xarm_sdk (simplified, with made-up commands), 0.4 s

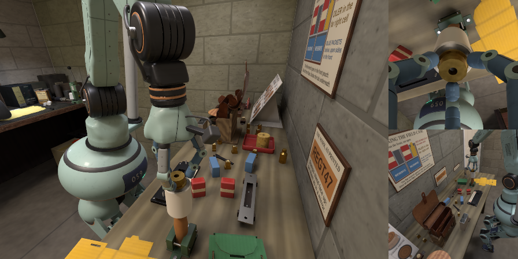R 340 -211 206, 0 0 -100, -79 -61 0, 38, tips 0 -27 147, 23 13 146, -24 13 147. Base. Camera 482 -467 430, -33 86 -40, 94 35 -3
arm.set_servo_cartesian([340.0, -210.6, 205.5, -179.8, -0.1, -52.3])
arm.set_gripper_position(228)
arm.move_thumb(0.0, -27.2, 146.5)
arm.move_index(22.9, 13.1, 146.1)
arm.move_middle(-24.4, 12.8, 146.9)
base.move(0.0, 0.0, 0.0)

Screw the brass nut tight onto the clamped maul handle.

arm.set_servo_cartesian([340.1, -210.7, 205.6, -179.8, -0.1, -1.4])
arm.set_gripper_position(235)
arm.move_thumb(0.0, -26.8, 146.5)
arm.move_index(23.9, 14.1, 147.1)
arm.move_middle(-24.7, 13.1, 146.9)
base.move(-0.2, -0.2, 0.0)
